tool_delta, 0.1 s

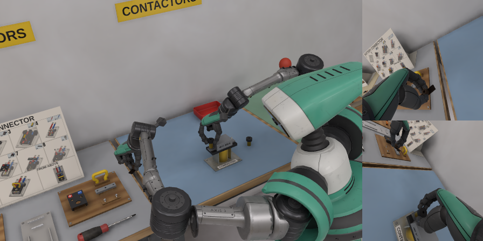R 45 779 1138, -1 100 0, -91 -1 42, 18, tips 15 31 124, 24 62 125, 6 65 125, -10 43 56, -22 42 51. L -240 773 1007, 0 100 0, 77 0 -64, 8, tips 15 -35 125, 23 -59 125, 7 -57 126, -10 -43 56, -22 -42 51. Base. Camera 896, -5 51 86, 100 9 0

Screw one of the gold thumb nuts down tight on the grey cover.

R499499501500500559485t500512496i499495499m500490496r499500500l500500500 L500500500500500500492t501488496i500507497m500505498r500500500l500500500 B500500500
